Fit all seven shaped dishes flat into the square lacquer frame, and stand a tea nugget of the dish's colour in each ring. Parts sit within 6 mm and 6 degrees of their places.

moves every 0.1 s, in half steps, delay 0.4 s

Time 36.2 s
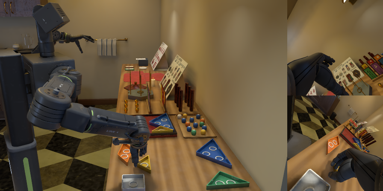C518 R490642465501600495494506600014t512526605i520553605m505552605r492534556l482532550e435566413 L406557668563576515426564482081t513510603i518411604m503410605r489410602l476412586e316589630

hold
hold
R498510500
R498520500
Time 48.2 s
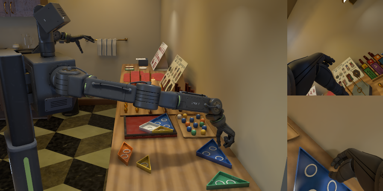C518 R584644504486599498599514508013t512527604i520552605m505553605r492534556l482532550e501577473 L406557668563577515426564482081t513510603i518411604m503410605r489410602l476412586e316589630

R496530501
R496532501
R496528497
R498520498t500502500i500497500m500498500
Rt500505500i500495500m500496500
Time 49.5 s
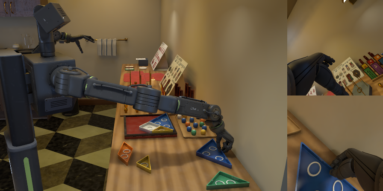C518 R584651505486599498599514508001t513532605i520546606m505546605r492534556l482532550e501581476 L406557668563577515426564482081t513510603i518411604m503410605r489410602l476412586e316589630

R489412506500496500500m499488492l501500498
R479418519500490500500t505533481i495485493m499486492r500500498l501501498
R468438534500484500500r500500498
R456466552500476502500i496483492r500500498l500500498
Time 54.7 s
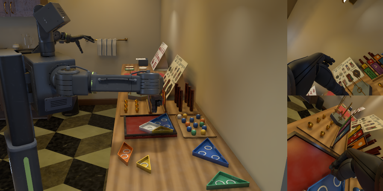C518 R514637587498599486517514597000t511534602i521542606m504546605r492535552l482534546e502573498 L406557668563576515426564482081t513510603i518411604m503410605r489410602l476412586e316589630

R603498372500556500500r500499501l500500501
R603498372498556500500t501501501m500499500l500500501
R603498370498556500500
R601498370498556500500
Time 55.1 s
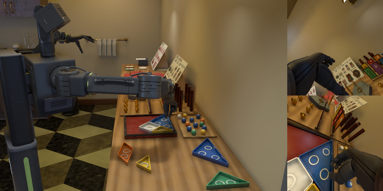C518 R531637566494599488547514587016t512525604i521552606m505553606r492535554l482534548e503571481 L406557668563576515426564482081t513510603i518411604m503410605r489410602l476412586e316589630

R601498372500556498500l501499501e491498466
R598498376500554498500e492498476
R593498383500552498500e498502490
R583500394498546500500e498502500
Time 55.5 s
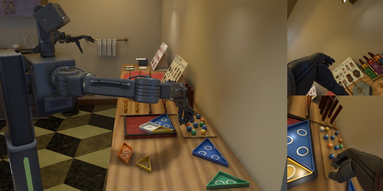C518 R549637545489599490573515567015t512525605i520553605m505553605r492534555l482534549e500571470 L406557668563576515426564482081t513510603i518411604m503410605r489410602l476412586e316589630

R571502408498540500500
R558512428498532498500
R545526444500526498500
R530534460500518498500
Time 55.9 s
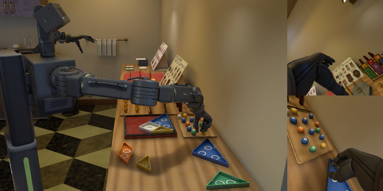C518 R566637524487599495591514540014t513526605i520553605m505552605r492534555l482533550e499571465 L406557668563576515426564482081t513510603i518411604m503410605r489410602l476412586e316589630

R520534473500512498500
R512526486
R505516491
hold
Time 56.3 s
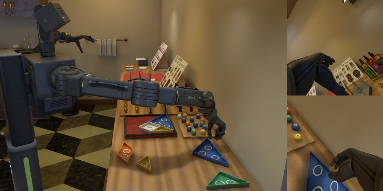C518 R577639510486599497597515520014t513526605i520553605m505552605r492534555l482533550e499573466 L406557668563576515426564482081t513510603i518411604m503410605r489410602l476412586e316589630

hold
hold
hold
hold
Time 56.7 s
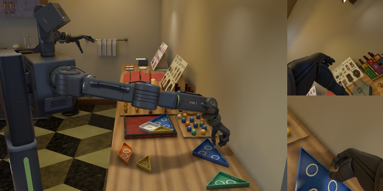C518 R580644506486599498598514515014t513526605i520553605m505552605r492534555l482533550e500576468 L406557668563577515426564482081t513510603i518411604m503410605r489410602l476412586e316589630

R498498502
hold
hold
R498498500500502500500
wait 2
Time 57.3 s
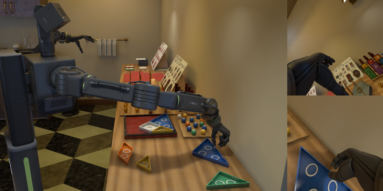C518 R580644506486599498598514515014t513526605i520553605m505552605r492534555l482533550e500576468 L406557668563576515426564482081t513510603i518411604m503410605r489410602l476412586e316589630

hold
R500510500
R500520500
R498528500
R498530498
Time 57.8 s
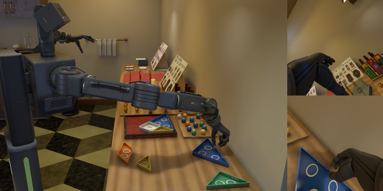C518 R580644507486599498598514514014t513526605i520553605m505552605r492534555l482533550e500576468 L406557668563576515426564482081t513510603i518411604m503410605r489410602l476412586e316589630

R498526498
R498518498t500504500i500497500m500497500
R498510500t500506500i500494500m500495500
Rt500506500m500494500
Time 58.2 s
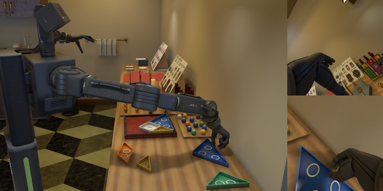C518 R580647507486599498598514514014t513526605i520553605m505552605r492534555l482533550e500577470 L406557668563577515426564482081t513510603i518411604m503410605r489410602l476412586e316589630

Rt500506500i500494500m500494500
Rt500506500i500494500m500494500
Rt500506498i499496499m500497499
Rt502519491i497491495m500492494r500500498l500500499
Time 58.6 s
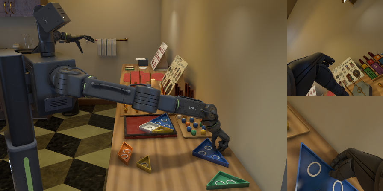C518 R580651507486599498598514514006t513530605i520549606m505549606r492534555l482533550e500579471 L406557668563577515426564482081t513510603i518411604m503410605r489410602l476412586e316589630

R498500498t504529483i496486492m499486490l500500498
R498496498t505532481i496485491m498486491r500500497
R498478498t504532482m498485492l501500498
R498456500r500500498l501501498
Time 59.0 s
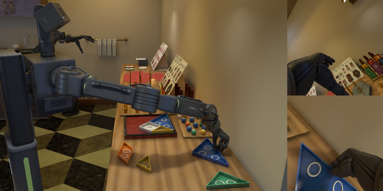C518 R580651507486599498598514514000t513533605i520544606m505545606r492534555l482533550e500579471 L406557668563576515426564482081t513510603i518411604m503410605r489410602l476412586e316589630

R496430501500498500500r500500498
R491412507500496500500t505532482m498485491r500500498l500500498e497456477
R481418519500490500500
R469438532500486502500r500500498l500500498
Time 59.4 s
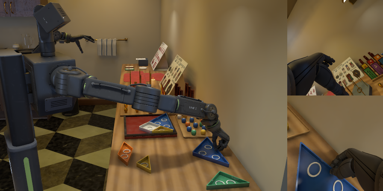C518 R580649507486599498598514514000t513534604i520544605m506544605r492533552l483533547e500579470 L407557668563577515426564482081t513510603i518411604m503410605r489410602l476412586e316589630

R456464550500478502500
R445482564500472502500
R431492582500462500500r500501499l500501499
R418498599500456502500e501492504
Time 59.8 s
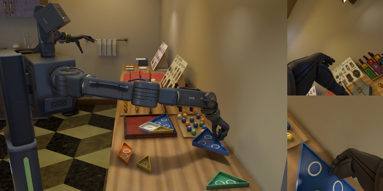C518 R578636509487599498598513517000t513534604i520544605m505544605r492533550l482533545e499573466 L406557668563577515426564482081t513510603i518411604m503410605r489410602l476412586e316589630

R406498613500450502500e506490515
R398498622500446502500
R393498627500442502500r500501499l500501499
R393500629500442502500
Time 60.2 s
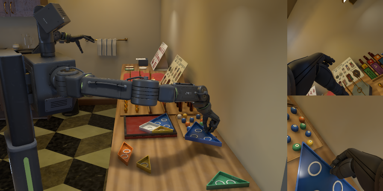C518 R569633520487599495593514534000t513534604i520544605m505544605r492534549l482534544e499570464 L407557668563577515426564482081t513510603i518411604m503410605r489410602l476412586e316589630

R391500629502442502500e515502557
R391500629502442502500e514500565
R391498629502442500500r499501499e513502573
R391498629500442500500e511500583
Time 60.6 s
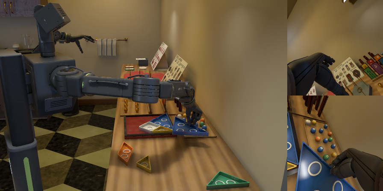C518 R552634541490599490578514561000t513534604i520544605m505544605r492535548l482535543e500569467 L406557668563577515426564482081t513510603i518411604m503410605r489410602l476412586e316589630

R391498629500442500500
R393498627500442502500
R396498624500444502500
R399498618502446502500e492512606
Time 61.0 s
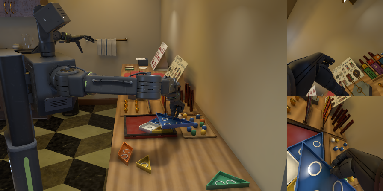C518 R534634563493599487553514584000t513534604i520544605m505544605r492536547l482535542e502569477 L406557668563577515426564482081t513510603i518411604m503410605r489410602l476412586e316589630

R409500605502452500500e486510601
R421498591502458500500
R436502571500466500500
R451506553500474500500
